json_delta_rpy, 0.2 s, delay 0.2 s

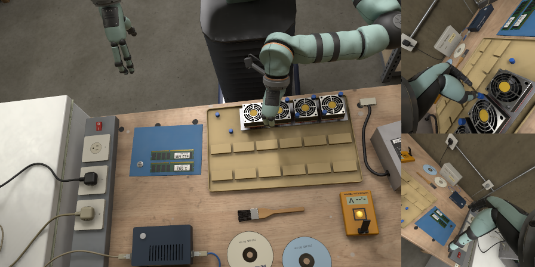R 446 -234 1245, 0 0 -100, 100 0 0, 81, tips 13 -10 103, 18 89 104, 3 90 105. L 501 62 959, 0 0 -100, -99 17 0, 8, tips 13 -25 104, 13 -54 105, 6 -37 62. Camera 932 75 1900, -38 -20 -90, -3 98 -20

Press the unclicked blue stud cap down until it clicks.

{"right": {"position": {"x": -0.6, "y": -0.2, "z": 0.2}}, "left": {"position": {"x": -0.1, "y": -0.1, "z": -3.6}, "grip": 0.10}}
